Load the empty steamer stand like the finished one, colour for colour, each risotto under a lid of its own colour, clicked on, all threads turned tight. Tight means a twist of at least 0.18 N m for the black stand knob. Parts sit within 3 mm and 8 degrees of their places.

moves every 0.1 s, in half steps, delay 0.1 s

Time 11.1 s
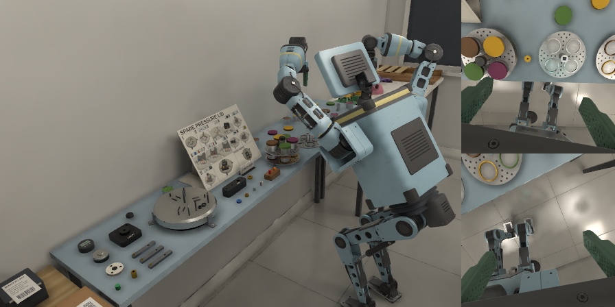C525 R671651763499600500578501562110e745616749 L575640728500600501579499562110e552622664

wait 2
L500502500
R500502500e502494502 Le496496498
Re504488502 Le494492496
Re504486502 Le494488496
Re504486504 Le494488496
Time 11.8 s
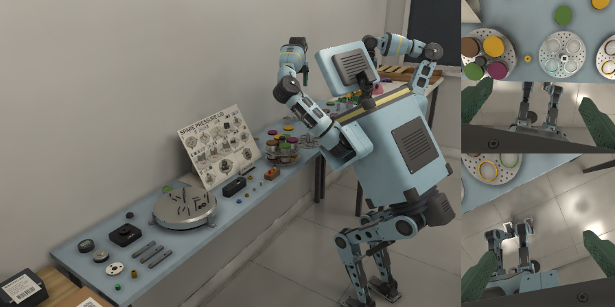C525 R671651763499600500578501562110e746614750 L575640728500600501579500562110e551621663

Re504482504 Le494486494
Re504480504 L500502500e492484494
Re504476504 Le492482494
R500502500e504474504 Le490480495
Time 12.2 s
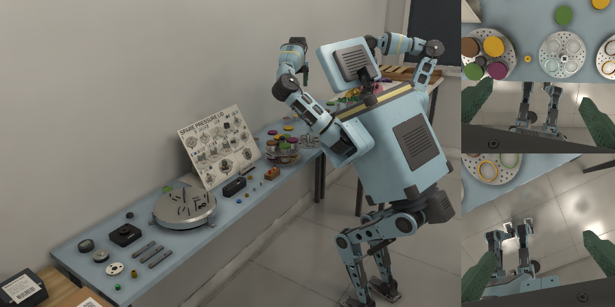C525 R671651763499600500578501562110e746611750 L575641728500600501578500562110e550618662

Re504472504 Le490478495
Re504470506 L498502502e490476495
Re504466506 Le490474493
R500502500e504464506 L500502500e492474492
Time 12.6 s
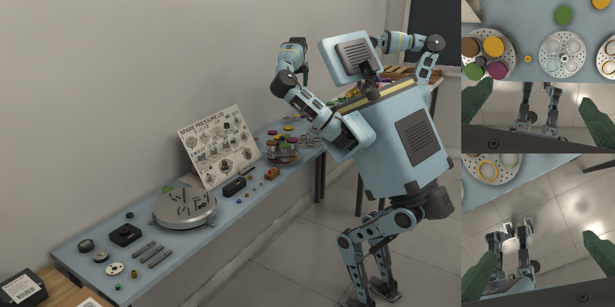C525 R671651763499600500578500562110e747605751 L575641728500600501579500562110e548614661

Re502464504 Le492474492
Re502464504 Le494474494
Re500464506 L500502500e494474494
Re500462506 Le496472494
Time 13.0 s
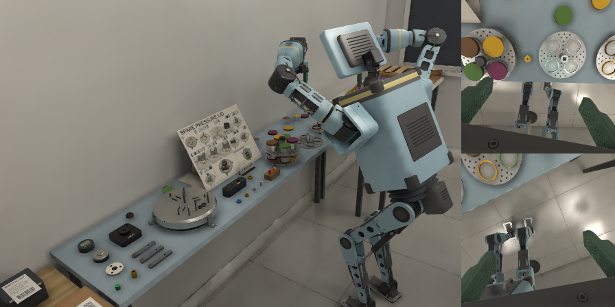C525 R671651763499600500578500562110e748597752 L575641728500600501578500562110e546608659

Re498460504 Le496470494
Re496458504 Le498470494
R500500498e494456502 Le500470494
Re494456502 Le502470494
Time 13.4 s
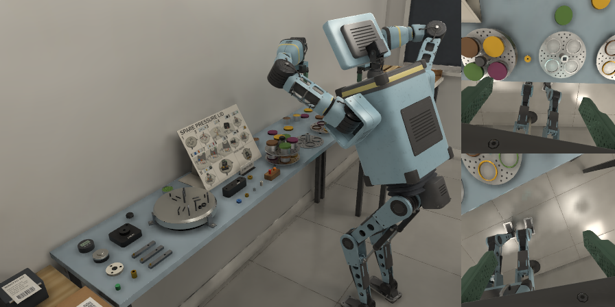C525 R671651763499600500578500562110e748588753 L575641728500600501578499562110e546601658

Re492454502 Le502470494
Re490452502 L500500500e506468494
Re488450501 Le508466494
R502500500e488454499 Le512468493
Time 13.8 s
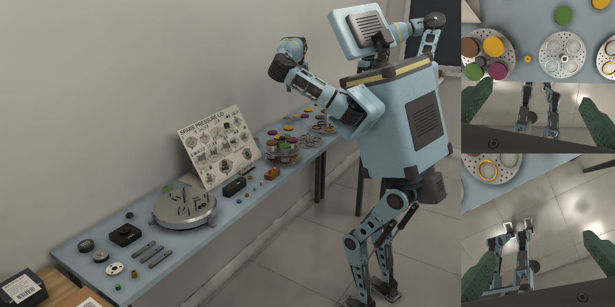C525 R671651763499600500578500562110e746578753 L575641728500600501578499562110e546595656

Re490462499 L500500500e512472493
R500498500e490472499 Le510480496
Re492478498 L500498500e510484496
Re496482496 Le508488496
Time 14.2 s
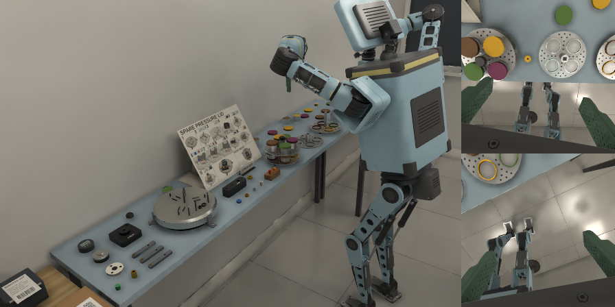C525 R671651763499600500578500562110e743569753 L575641728500600501578499562110e549589655

R500496500e498486496 L500494498e508488496
Re498490498 Le506494498
hold
hold
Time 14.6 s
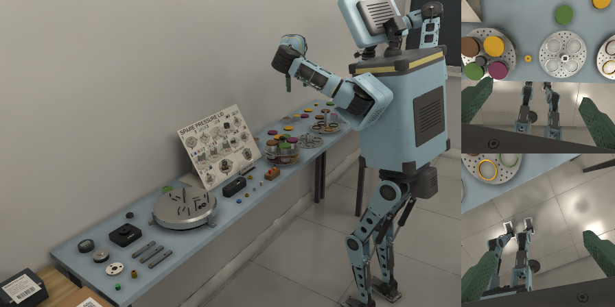C525 R671651763499600500578501562110e742566753 L575641728500600500578499562110e550587654

L500500500
hold
hold
hold
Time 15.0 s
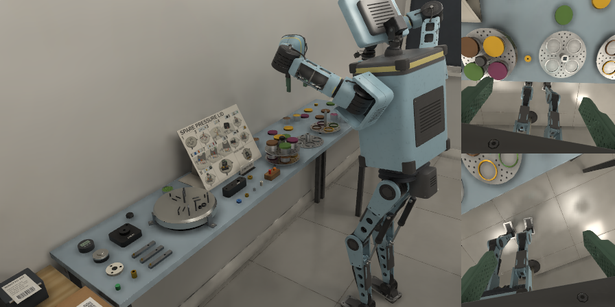C525 R671651763499600500578500562110e742566753 L575641728500600501578499562110e550587654

L488498493500498502500
L473498483500494502500
L459498472500490500500
R500498498 L448498465500488500500
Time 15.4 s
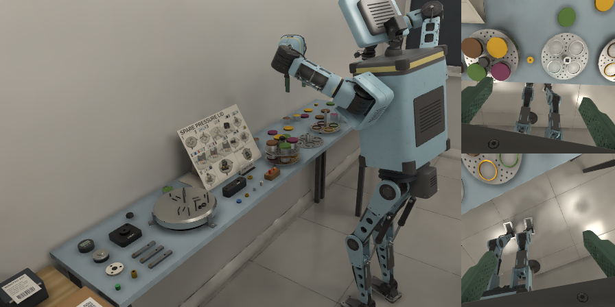C525 R671651763499600500578501562110e742566753 L572641727500600501577500564110e549587652

L444498461500488500500
L446498463500488500500e484500457
L457498472498490500500
L471498481500492500500
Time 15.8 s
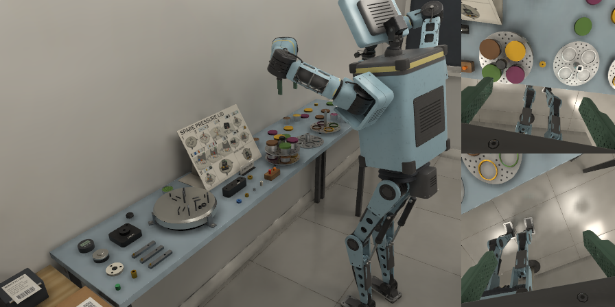C525 R671651763499600500578501562110e742566753 L560641719500600501571500570110e544588643

L486500491
hold
L500498500
hold
hold
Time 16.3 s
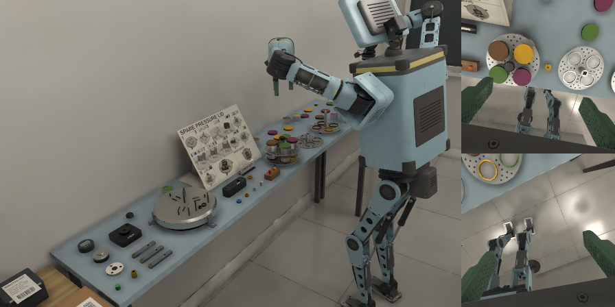C525 R671651763499600500578501562110e742566753 L556640716500600501569500573110e543589640

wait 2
R502498502
R506496506500502500500
R510494509502504502500
R513492513502504502500
R517492515502506502500
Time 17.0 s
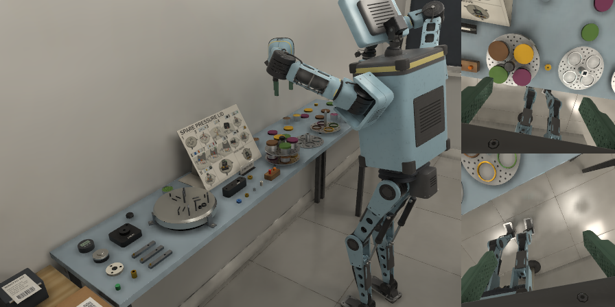C525 R673650764498600501579501561110e745567752 L556640716500600501569500573110e543588640

R521490517502508504500e527504487
R525488519502510504500e531504482
R527486521502510504500e535508484
R529486523502510506500e539512484
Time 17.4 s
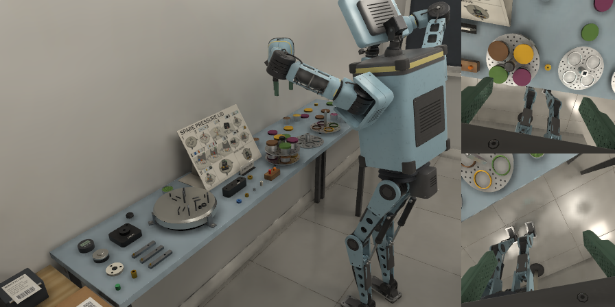C525 R677648768496600502583502556110e752569749 L556640716500600500569500573110e543589640

R533486522502512506500
R537490522502512506500
R537492522502512508500
R537492520500512508500
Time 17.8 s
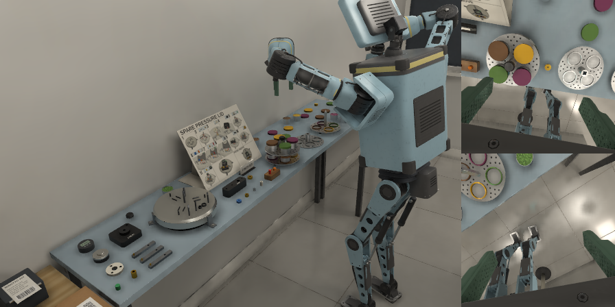C525 R684645773492600504587505549110e759572747 L556640716500600501569500573110e543589640

R537494518498512508500
R537498516498510508500
R533502512499510510500
R531506510497508510500
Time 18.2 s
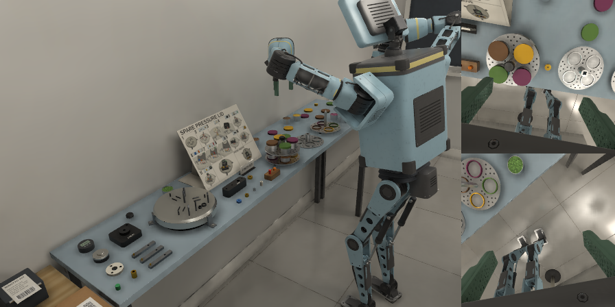C525 R692644777486599505590511542110e770580743 L556640716500600501569500573110e543589640

R526510509495506510500e538552494
R520512507495504510500e534560500
R514514505495504510500e528560503
R508518504495502510500e522560505
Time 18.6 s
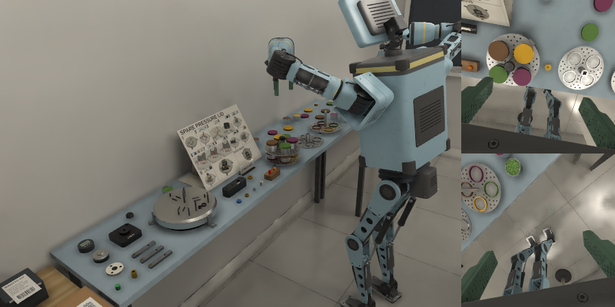C525 R698646779477597502591520537110e778591742 L556640716500600501569500573110e543588640

R502520502494498508500e517560511
R494520498494494508500e509560516
R488518497494492508500e503560520
R482520497494492506500e497558524
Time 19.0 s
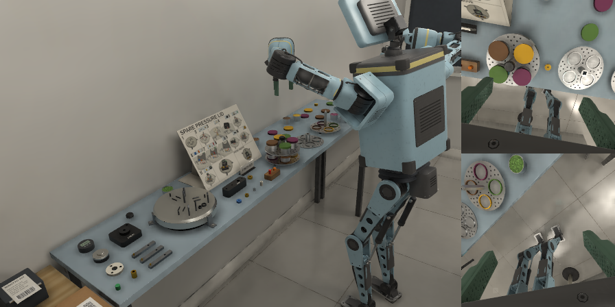C525 R698650779470595498589528536110e782604744 L556640716500600501569500573110e543588640

R476516497496490506500e491552526
R472518495496486504500e482548533
R468512494496484504500e478544535
R466510494498484502500e474536535
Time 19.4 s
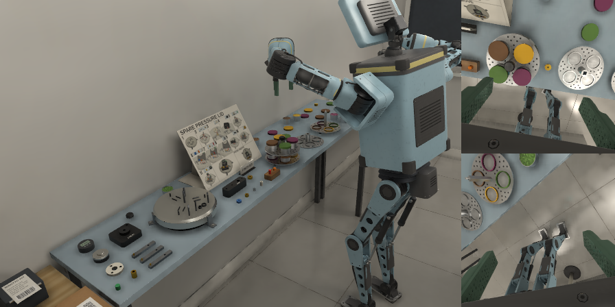C525 R694653778466594492584534542110e780615749 L556640716500600501569500573110e543589640

R464506494502484500500
R464506492502482498500
R462502494504482498500e464514538
R464498494506482496500e460504536
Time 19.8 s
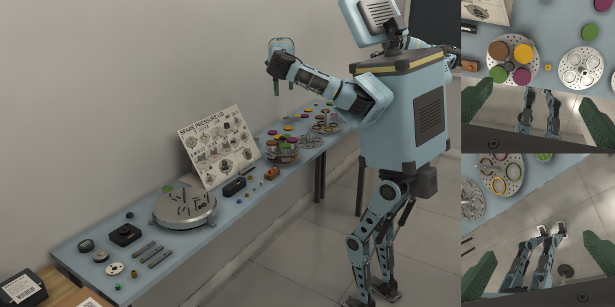C525 R686655777467594487578534553110e774622757 L556640716500600501569500573110e543589640

R464496494508480494500e458498536
R466496496508482494500e462494532
R472492497508484494500e461490528
R476492497510484492500e463486526
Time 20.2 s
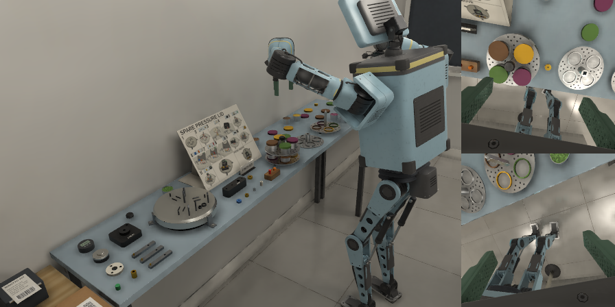C525 R678655776474596488570528565110e763622766 L556640716500600501569500573110e543589640

R476490499512486491500e463482524
R480490499510488492500e465480520
R482490501510488492500e467482518
R484488503512490491500e473474513
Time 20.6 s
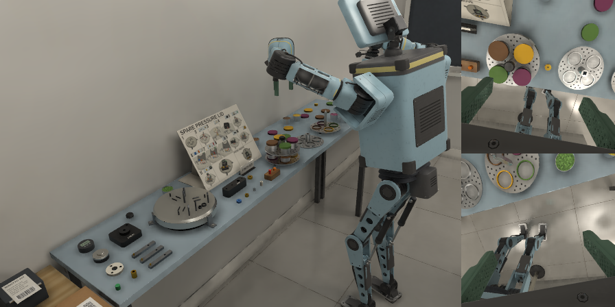C525 R673653775480598492565519573110e758619770 L556640716500600500569500573110e543589640

R488490503510490492500e475476511
R490488502510492492500e478476509
R492490502510494492500e478482509
R494490502508494494500e480484507
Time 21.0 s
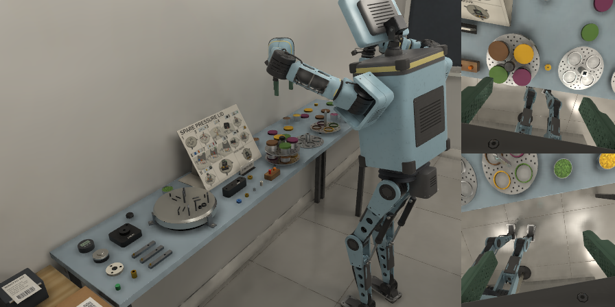C525 R670650776488599499560508579110e751613773 L556640716500600501569500573110e543589640

R494490504508496496500e486480503
R496492502506496496500
R498494502504498496500
R500498502502498496500
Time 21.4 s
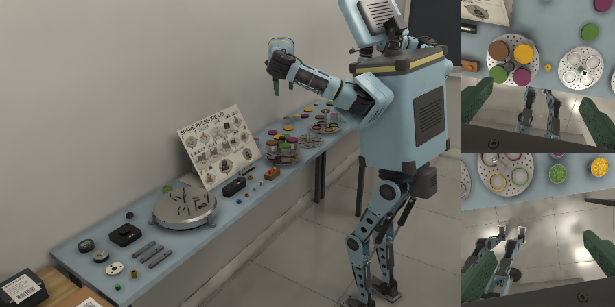C525 R669648776491600504558502581110e749610773 L556640716500600501569500573110e543588640

hold
R498498500502500500500
hold
hold
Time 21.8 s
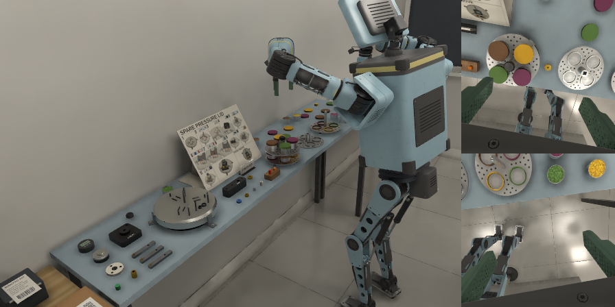C525 R669648777493600505557500582110e748610774 L556640716500600501569500573110e543588640

hold
B503498499
B511493497
B523486494
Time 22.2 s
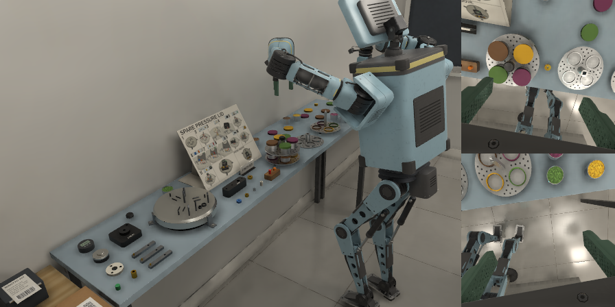C525 R669648777493600506558499582110e748610775 L557640718500600501569499573110e543588642

B534478491
B542473488
B548469486
B552466485
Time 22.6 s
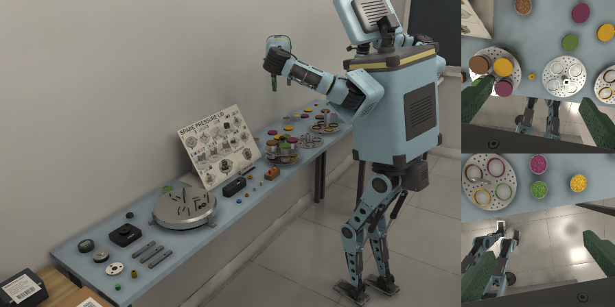C525 R671648795493600505560500580110e749610787 L556640739500600501571500571110e541589659

B553466485
B551467485
B547469486
B540474489
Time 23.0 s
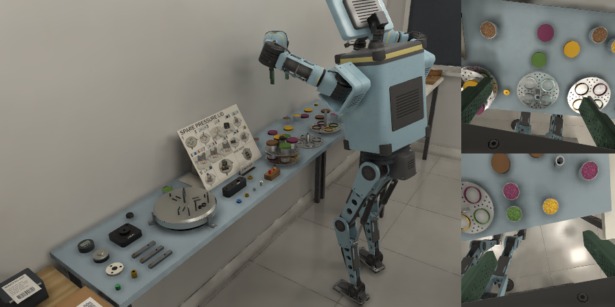C525 R675648822493600506564500577110e753610810 L558640771500600500574500567110e539588692

B531480491
B521486494
B510493497
hold
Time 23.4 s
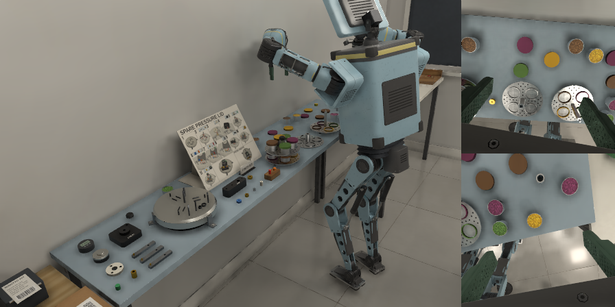C525 R677648837494600506565500576110e756610825 L559640789500600500576500565110e539588713

hold
hold
hold
hold
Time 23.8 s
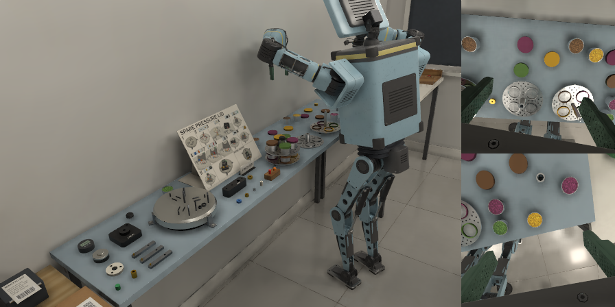C525 R677648836494600506565500576110e756610825 L559640788500600501576500565110e539588713

hold
hold
R496514504500498500500
R491532512
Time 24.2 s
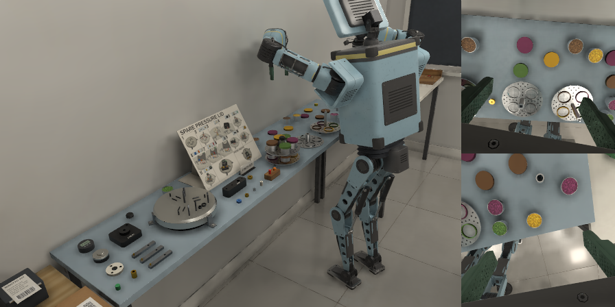C525 R677648836494600506565500576110e756610826 L559640788500600501576500565110e539588713

R485552523500496500500
R481568529500494500460
R478584533500492500460
R474594537500492500460
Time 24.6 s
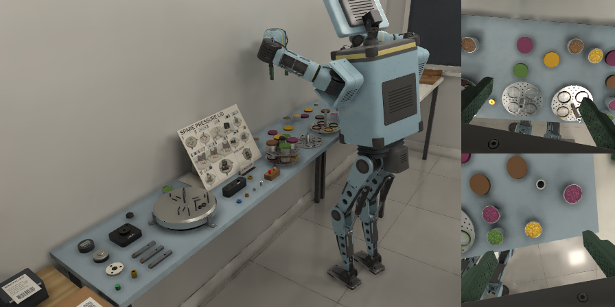C525 R674661842494600505563500578102e754613827 L559640788500600501576500565110e539588713

R472598541500492502460e471528515
R470600544500490502466e467526516
R472600541502490500500
R472598539502492500500
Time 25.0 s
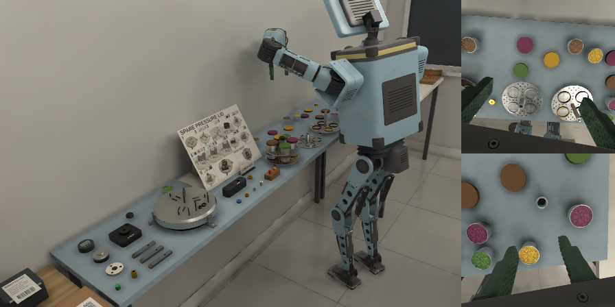C525 R668682851493600505557500582046e747620831 L559640788500600501576500565110e539588713

R476586535500494502500
R480570531500494502500
R485552523502494500500
R489536515502496500500
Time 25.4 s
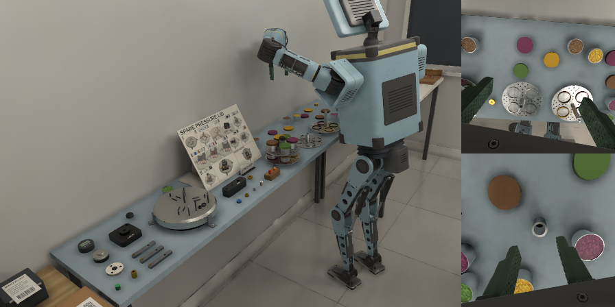C525 R663700858493600504553500585046e739627834 L559640788500600501576500565110e539588713

R494518506
hold
R500500500
hold
R500502500
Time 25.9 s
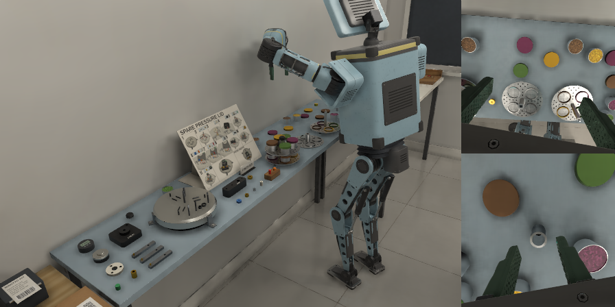C525 R662703859493600505552500585046e737630834 L559640788500600501576500565110e539588713

R500518500
R498536500e490508502
R498546500
R498540502
